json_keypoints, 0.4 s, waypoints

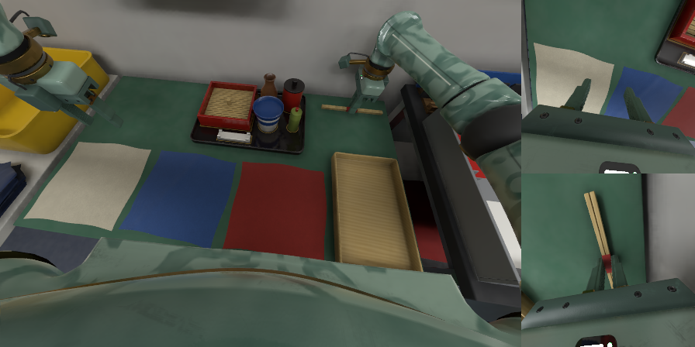R 655 -254 14, 1 1 -100, 100 -5 1, 13. L 412 381 149, 8 -1 -100, 1 -100 1, 60. Base. Head 6 64. Camera 176 6 440, 43 4 -90, 10 -100 0
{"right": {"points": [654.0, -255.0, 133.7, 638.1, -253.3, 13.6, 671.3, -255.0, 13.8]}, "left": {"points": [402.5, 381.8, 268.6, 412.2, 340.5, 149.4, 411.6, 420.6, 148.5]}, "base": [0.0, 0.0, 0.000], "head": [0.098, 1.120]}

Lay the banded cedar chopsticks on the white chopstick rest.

{"right": {"points": [651.4, -255.5, 136.5, 638.6, -253.8, 16.3, 667.2, -255.3, 16.7]}, "left": {"points": [402.4, 381.9, 268.6, 412.1, 340.7, 149.4, 411.5, 420.8, 148.5]}, "base": [0.1, -0.1, 0.000], "head": [0.099, 1.118]}
